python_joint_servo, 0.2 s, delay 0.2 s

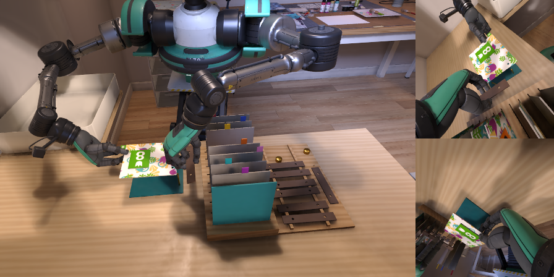R joints 74 65 -72 93 -52 72 -86, 493 -163 81, -18 98 -6, 4 -5 -100, 0, tips 16 41 124, 24 53 126, 7 53 125, -10 43 56, -22 42 50. L joints 109 32 -95 88 105 -67 -25, 537 39 111, -5 24 -97, -19 95 24, 17, tips 16 -32 124, 24 -64 125, 6 -64 125, -10 -43 56, -22 -42 51. Torso joints 175. Base. Camera 990 154 570, -76 -11 -64, -12 99 -3
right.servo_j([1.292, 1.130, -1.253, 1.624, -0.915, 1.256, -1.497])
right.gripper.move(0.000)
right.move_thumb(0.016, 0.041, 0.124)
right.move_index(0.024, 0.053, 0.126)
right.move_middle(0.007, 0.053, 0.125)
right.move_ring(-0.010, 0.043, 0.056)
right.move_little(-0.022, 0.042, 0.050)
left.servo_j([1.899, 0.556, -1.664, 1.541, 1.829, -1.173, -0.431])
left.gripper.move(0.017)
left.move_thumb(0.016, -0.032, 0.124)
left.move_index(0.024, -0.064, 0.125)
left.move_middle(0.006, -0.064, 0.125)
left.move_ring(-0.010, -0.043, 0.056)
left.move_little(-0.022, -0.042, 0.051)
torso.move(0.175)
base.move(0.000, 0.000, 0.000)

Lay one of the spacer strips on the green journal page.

right.servo_j([1.318, 1.136, -1.309, 1.670, -0.938, 1.182, -1.485])
right.move_thumb(0.017, 0.055, 0.119)
right.move_index(0.021, 0.044, 0.121)
right.move_middle(0.006, 0.046, 0.122)
left.servo_j([1.900, 0.556, -1.663, 1.543, 1.829, -1.174, -0.430])
left.gripper.move(0.003)
left.move_thumb(0.017, -0.047, 0.119)
left.move_index(0.023, -0.056, 0.122)
left.move_middle(0.006, -0.057, 0.123)
left.move_little(-0.022, -0.042, 0.050)
